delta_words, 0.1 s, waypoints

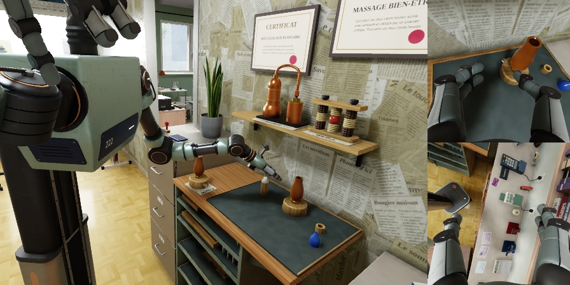R -132 0 251, 43 90 8, 75 -30 -59, 126, tips 0 -75 146, 12 74 147, -12 74 147. L 286 480 995, 77 61 15, 25 -7 -97, 52, tips 0 34 146, 12 -34 146, -12 -35 147. Base. Camera 1497, 1 32 95, 100 -4 0

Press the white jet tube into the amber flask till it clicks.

R right 1 tipaway 0 L left 39 down 8 away 62 tipnear 2 ccw 5 tipright 2 close 12t500490498i500507499m500508499 B500500499
